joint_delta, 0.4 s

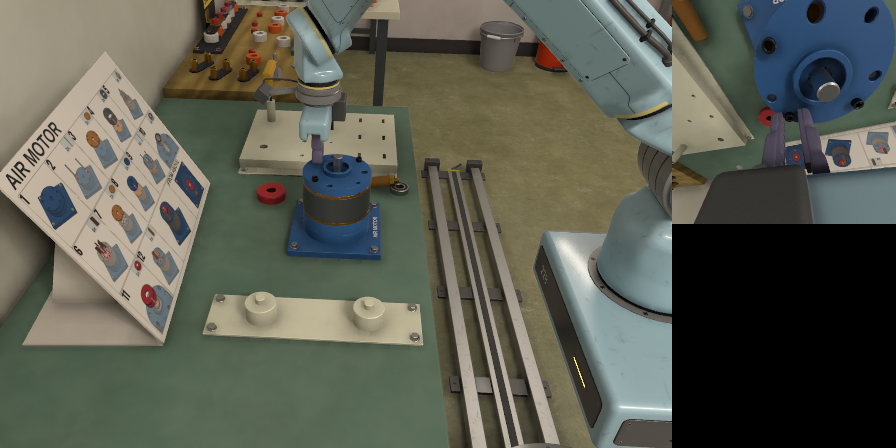R joints 2 44 -35 102 20 53 113, 527 -230 112, 0 0 -100, 2 100 0, 15. Torso joints 586. Base. Camera 463 624 574, 3 -81 -58, -100 -5 2

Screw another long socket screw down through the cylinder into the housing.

R605468666488354460103500
